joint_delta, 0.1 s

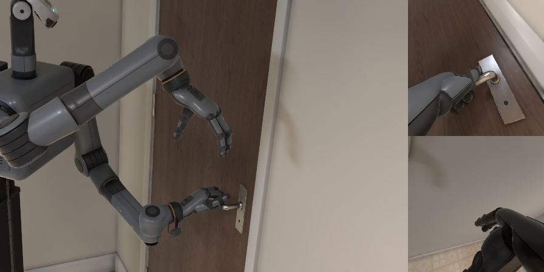R joints 95 63 -53 84 -102 92 -140, 598 -129 1374, 0 0 -100, 100 0 0, 96, tips 17 -13 122, 29 106 124, 6 107 125, -18 107 121. L joints 0 13 -31 83 -88 -78 118, 559 244 972, 70 53 -49, -22 -50 -84, 0, tips 66 -96 78, 26 -56 81, 6 -54 81, -14 -58 91. Torso joints 763. Camera 1019 -1392 2004, -28 86 -42, 94 34 7

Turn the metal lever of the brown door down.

R502495498493498500498500 L510501486485547495576500t500501501i500502496m500502497r500502498 T499
